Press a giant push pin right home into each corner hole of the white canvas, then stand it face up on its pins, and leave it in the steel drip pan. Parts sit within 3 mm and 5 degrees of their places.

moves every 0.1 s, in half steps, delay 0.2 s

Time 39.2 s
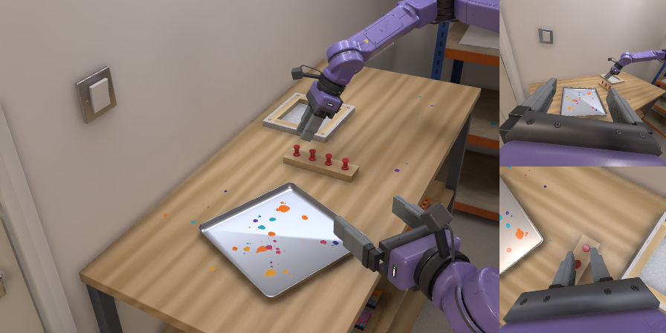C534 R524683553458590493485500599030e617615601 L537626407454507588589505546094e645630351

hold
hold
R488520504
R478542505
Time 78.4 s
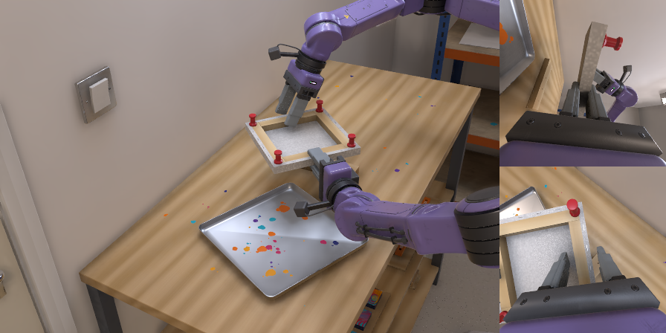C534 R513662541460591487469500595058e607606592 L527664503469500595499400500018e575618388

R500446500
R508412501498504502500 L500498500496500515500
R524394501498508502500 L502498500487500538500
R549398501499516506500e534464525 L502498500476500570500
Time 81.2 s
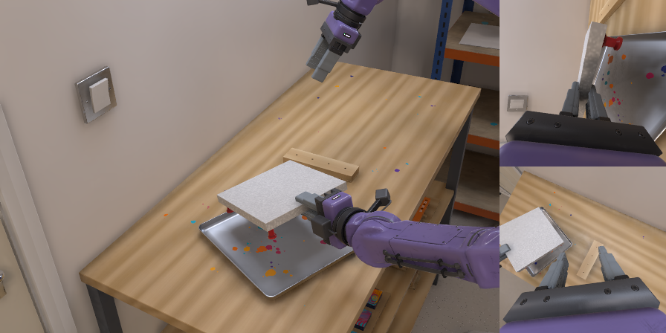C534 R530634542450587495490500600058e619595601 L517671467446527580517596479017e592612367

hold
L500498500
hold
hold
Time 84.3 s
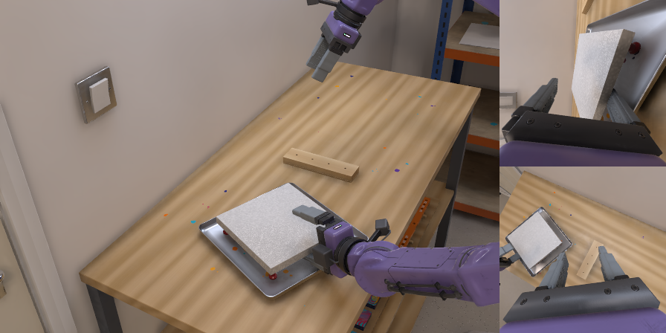C534 R530634542450587495490500600058e619595601 L519684463445528578516596477090e591616367

L535426451
L531408459
L524410470
L517428477
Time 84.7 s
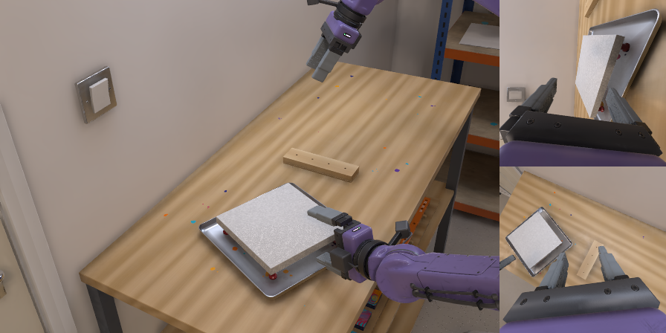C534 R530633542450587495490500600058e619595601 L526674453444528578516596477093e606612357

L510458486
hold
L500496500
hold
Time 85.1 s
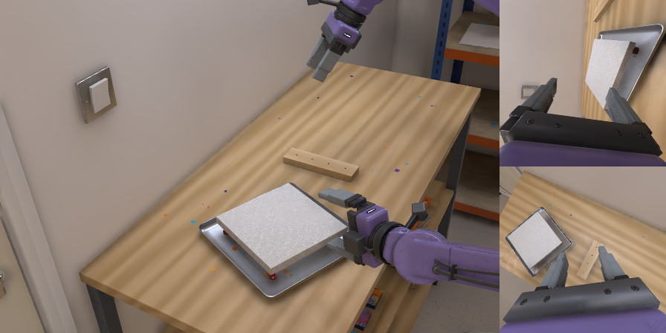C534 R530633542450587495490500600058e619595601 L529662449444528578516596477093e614611353

hold
hold
hold
hold
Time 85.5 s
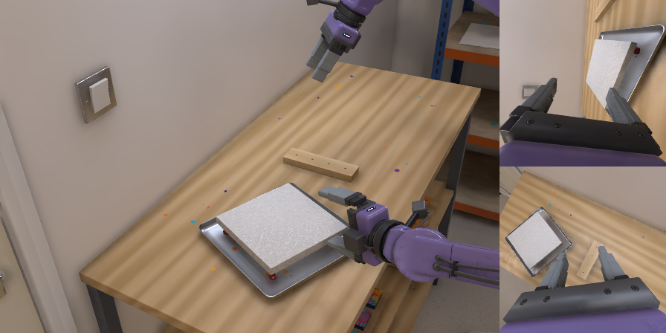C534 R530634542450587495490500600058e619595601 L529662450445528578516596477093e614611354

hold
hold
hold
hold
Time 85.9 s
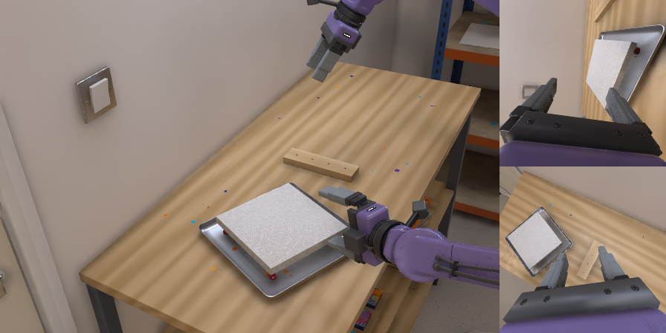C534 R530634542450587495490500600058e619595601 L529662449445528578516596477093e614611354

hold
hold
hold
hold
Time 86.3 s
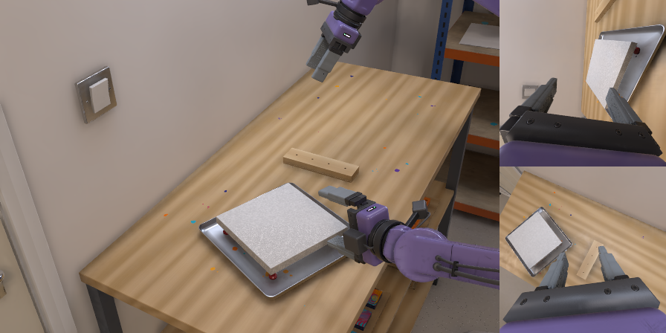C534 R530634542450587495490500600058e619595601 L529662449445528578516596477093e614611354

done
